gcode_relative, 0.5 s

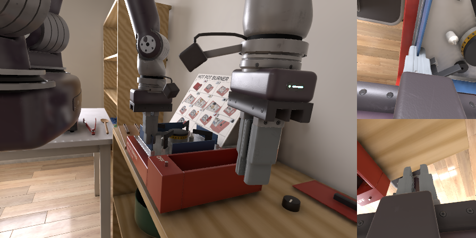R 349 -314 150, 0 0 -100, -26 -97 0, 14. L 309 -6 94, 0 0 -100, 100 0 0, 2. Base. Camera 158 -492 262, 41 88 -22, 91 -41 7

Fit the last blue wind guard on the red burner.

T2 G91 G1 X0.2 Y-1.1 Z-7.2 A0.0 B0.0 C0.0 S0.0
